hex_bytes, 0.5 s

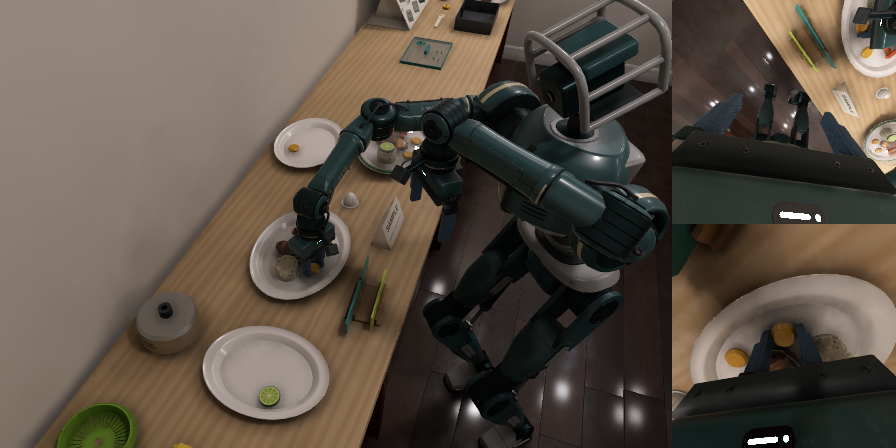R -54 1020 915, 1 100 0, -68 1 -73, 33. L 180 722 783, 0 100 0, -33 0 94, 110. Base. Camera 1039, 0 69 72, 100 0 0

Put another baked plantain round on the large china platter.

8008008008008008008FB800800800800800800000800800800
